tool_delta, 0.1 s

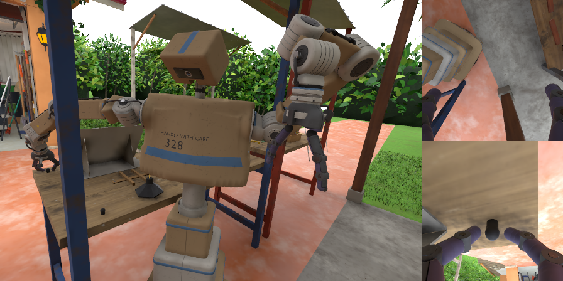R -856 492 1028, -23 86 45, -90 -1 -44, 28, tips 0 -23 146, 0 22 146. L 197 155 423, 0 100 0, 44 0 -90, 126, tips 0 75 146, 0 -74 147. Base. Camera 515, 2 24 97, 100 -9 0

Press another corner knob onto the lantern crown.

R501500499500500500501t500500500i500500500 L500500500t500500500
